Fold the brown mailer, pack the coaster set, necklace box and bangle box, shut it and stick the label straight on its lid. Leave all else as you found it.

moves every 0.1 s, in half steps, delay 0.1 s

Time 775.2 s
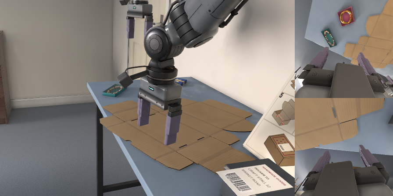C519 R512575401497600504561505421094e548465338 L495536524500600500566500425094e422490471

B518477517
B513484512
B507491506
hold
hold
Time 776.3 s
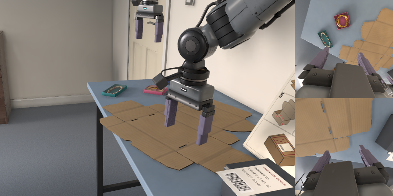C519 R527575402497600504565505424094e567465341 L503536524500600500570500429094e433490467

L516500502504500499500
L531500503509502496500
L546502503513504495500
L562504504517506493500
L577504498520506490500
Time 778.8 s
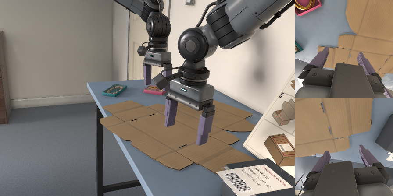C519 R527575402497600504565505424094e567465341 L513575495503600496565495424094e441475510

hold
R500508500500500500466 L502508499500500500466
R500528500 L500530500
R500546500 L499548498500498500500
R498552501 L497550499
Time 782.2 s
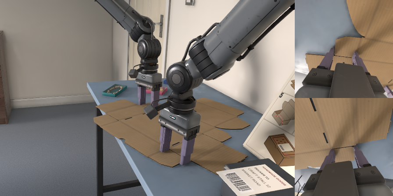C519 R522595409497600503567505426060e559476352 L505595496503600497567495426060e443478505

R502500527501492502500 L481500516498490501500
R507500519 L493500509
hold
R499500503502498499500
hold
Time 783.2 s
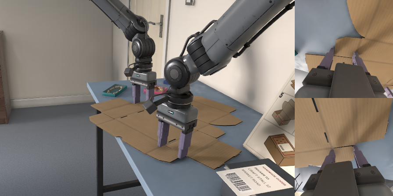C519 R522592412497600503570505429060e558477355 L501595499504600496570495429060e438478507

R556480549e520494524 L506502515
R569492565e518500540 L508502520
R570498569e513504544 L509502522
R566500564e510504548 L505502513
R568502564e510502552
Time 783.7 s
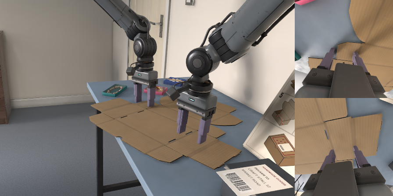C519 R538588426497600504570505429060e563476361 L502595503503600496571495429060e440477507

R569502565e509502555
R569504565e508502559
R565516561e502502566
R556528555
R532526533
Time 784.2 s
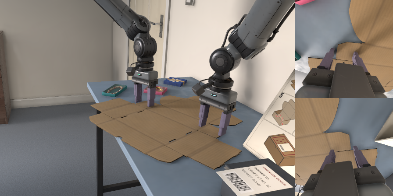C519 R556591443496600503570505429060e565477377 L502595503503600496571495430060e440477508

R513518510
R501510497
R499504498
hold
hold
R494502502 L503502492
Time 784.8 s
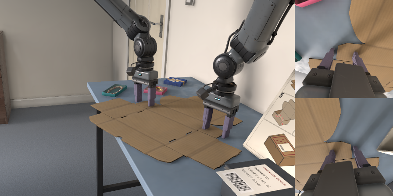C519 R559595446497600503570505429059e563477384 L502595503504600496571495429060e440477508

R487502505501502502500 L508502486
R481502507 L512502482499502498500
R481500505 L512500482
R483488505 L511488485
R487476505 L511476485
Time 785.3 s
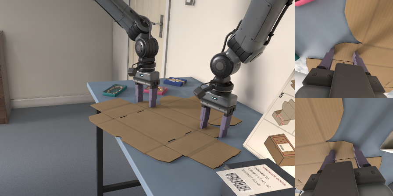C519 R557595447497600503570504428061e562478384 L503595502503600497570496429061e441478507

R488470513503500501500 L515470488
R485470517 L516470485
R481470518 L517472483
R479472519 L521472481
R478476521 L522474479
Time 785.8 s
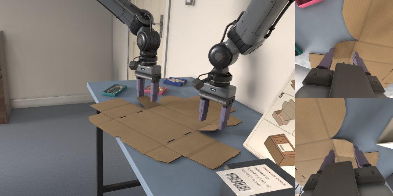C519 R555587448498600502569503428062e564477381 L505588500503600498570497429062e438477509

R479480519504500505500 L520478479e504496505
R493488505510500509500 L505490496490500491500
R512502487514498514500 L488502513486500486500
R521520477514500514500 L476518522486500486500
R524532478513500512500e511492479 L479532523489500487500
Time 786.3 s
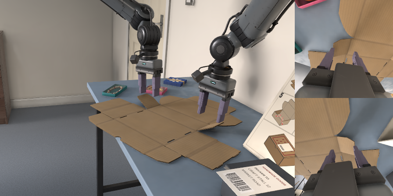C519 R554583449493600507569510429060e565476378 L505584499507600493570490429060e435475511

R516542485510500509500 L486542514490500491500
R507542495507500506500 L495542504493500492500
R490526508506500504500 L508524493495500493500
R482502515506500504500 L515502483496500495500
R483474517507500508500 L519476482493500492500
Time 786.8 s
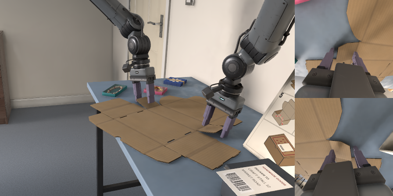C519 R557593446485598515568521430060e565476377 L503593502515598484568478430060e434476509

R485456517511500513500 L518456485489500487500
R477454524517500515500 L523452476485500484500
R472458526514500514500 L527458470486500486500
R466468533508500510500 L532470466491500493500
R465482537503500503466 L536482466497500497466
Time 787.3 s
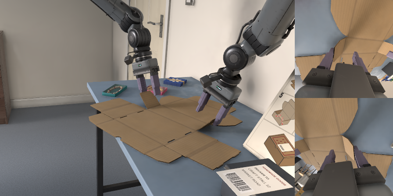C519 R551583452475594526565535433060e566475372 L509583496525593475565464433060e429475511

R466502535 L536500466
R467518532 L531518469
R469530530 L529528469
R472534528e479510545 L527534470e545510478
R479538523e479508545 L523540476e547508477
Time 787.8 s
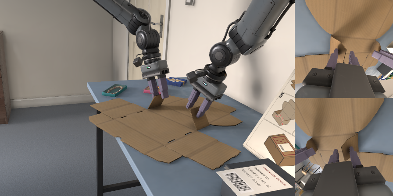C519 R542584461474593527565537433029e561478379 L518584487526593473565462434029e436478506

R487542516e477510539 L516542485e542510475
R490528506 L507528491e523508482
R496506501 L501506497500500500500
R502484495 L496484501
R508462488 L489460511
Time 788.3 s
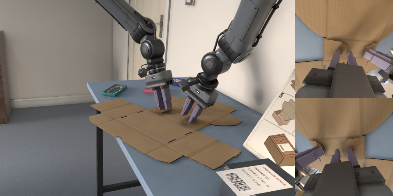C519 R539591465475593526565537433026e558480387 L521591483526593474565463433026e444479502

R523454476 L475454525
R534460465 L466460535
R541476458 L458476540
R541490458 L458490540
R527496475 L473498525
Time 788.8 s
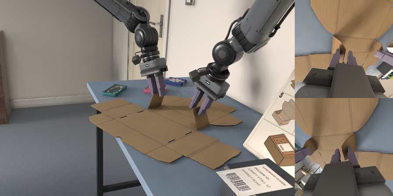C519 R546582457474593527565537433026e565477375 L514582490526593473565463434026e432476509

L494500511
L501500502
hold
R499500498
hold
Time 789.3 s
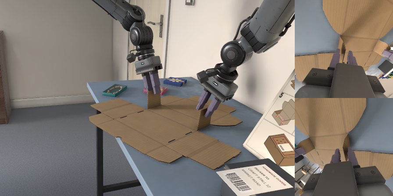C519 R549581454474593527565537433026e566475372 L511581494526593473565462434026e430475511

R495500493 L494500496
R469502469 L469500469
R442504439498500501534 L437502443501500502534
R433510417493500494500e489498440 L414510435507500508500e436496491
R445512414486500486500e490496446 L412514446514500514500e445496491
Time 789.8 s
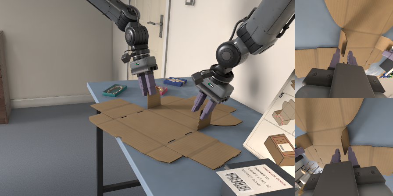C519 R543581447474593526565537433026e565476365 L504581488525593473565463433026e423476510

R456514414483500483500e486498454 L413516455517500517500e452498487
R455520408483500483500e483498457 L408520457517500517500e455498483
R455522406483500483500e481498462 L406522457517500517500e460498481
R456524410483500483500e479502469 L407524459517500517500e467500481
R453532419486500486500e476506477 L417532453514500514500e476504477
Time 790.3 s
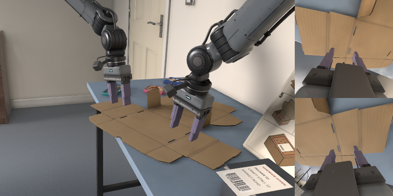C519 R529586422488599511569516429060e561475353 L478586474511599488569484429060e409475506

R451540431491500488500e473510487 L430540452510500509500
R469534459495500493500 L460534469
R491522488 L487520490501500502500
L504510505
R501502502
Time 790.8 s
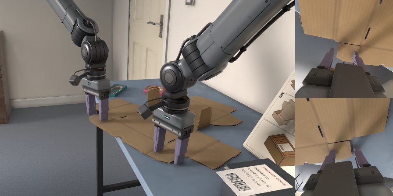C519 R519595408497600504569505428060e555477350 L463594465504600496570494429060e406477501

hold
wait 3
L497500499
hold
hold
hold
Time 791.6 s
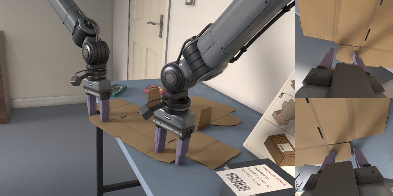C519 R520595408497600504569505428060e555477350 L464595465504600496570494429060e407477500

R493502505 L504500494
R488502509 L510500487
R484502515501498502500 L512500482
R486498514 L509498486
R489488511 L508488488
R489476511 L510476487
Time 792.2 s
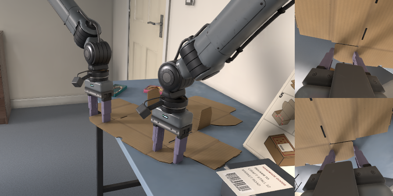C519 R518595409497600502570504429061e554478351 L465595463503600497570495429062e408478499

R488470513 L512470487
R485470517 L516468485
R483470517 L517470483
R480472521 L521472481
R479476523 L522476479
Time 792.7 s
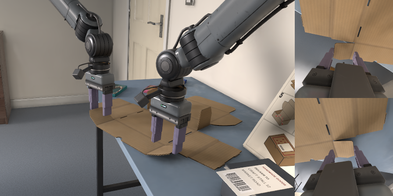C519 R517588410498600502570503429062e555477349 L466588462502600497570497429062e405477500

R480478521506500504500 L521480481496500495500
R495486504510500509500e517486489 L502488499492498490500
R522498479511500513500 L479498523489498489500
R529516476513500512500 L474516527487500488500e477474528
R524532478511500511500 L478532521489500487500
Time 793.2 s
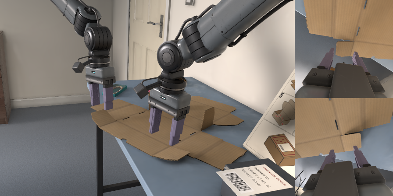C519 R516583411493599507570510429060e558474346 L467583461507599493570490430060e402474502

R512542487508500510500 L486542514492500490500
R505544496507500506500 L494544502493500494500
R494526507506500504500 L508526493496500495500
R484500515506500504500 L516500485496500495500
R478478520508500510500 L516474485493500492500
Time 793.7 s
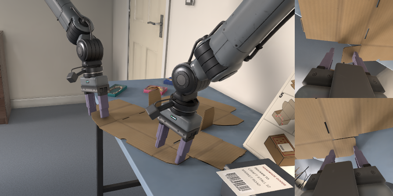C519 R519592408486598515569521430060e557474345 L465593463515598485569479431060e402474502

R480458521512500515500 L515456483487500488500
R480452521514500514500 L522454479486500486500
R475458525514500514500e513488490 L530458471486500486500
R469470531510500509500e504500505 L531470469
R467482537503500503466e491512514 L534482465497500497466
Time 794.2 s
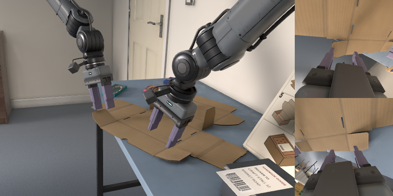C519 R513583414475593525565536433060e560471342 L471583458525593474566464434060e398471504

R464502535e481522523 L534500465
R467518532e477526528 L531518469
R471528531e474526532 L531528470
R474534527e472526533 L530534471
R476540522e472524533 L522540479
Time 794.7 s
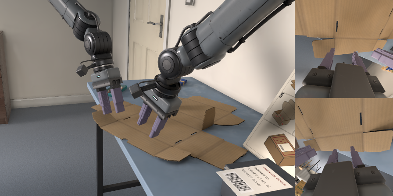C519 R504584424473593526565538434034e555477349 L479584449526593473565462434051e405477499

R482542515e475520529 L516542485
R492526507 L508526493
R501504502 L501504497
R507476495 L493478505
R512456487 L486456514e475478529
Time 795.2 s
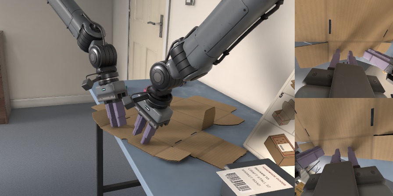C519 R501592427473593526565538434026e550481355 L483592445526593473565462434026e411481494

R523454476 L475452525
R533462468 L468460534
R540476459 L460478539
R541490458 L460492539
R527498475 L473498525
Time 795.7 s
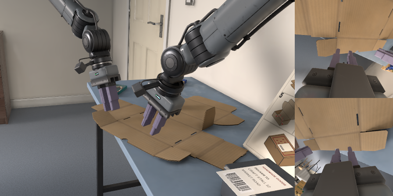C519 R508582420474593526565537434026e557474345 L476582453526593473565462434026e401473502

hold
hold
R499500498 L500500500
R506500493499500498534 L497502503501500502534
R537502475493498492500e521486494 L482506520507498508500
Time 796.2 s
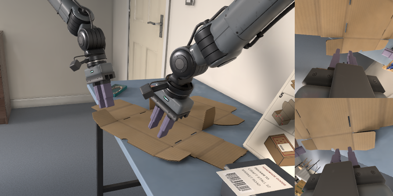C519 R511581417474593527565537434026e559472342 L472581456526593473565462434026e399471504

R570508453489496487500e531476492 L466516535513496512500
R572534454485494484500 L472536528515496516500
R549558466485496484500 L485552512515496516500
R523554482490498491500 L495546504510496509500
R508534493 L496530501
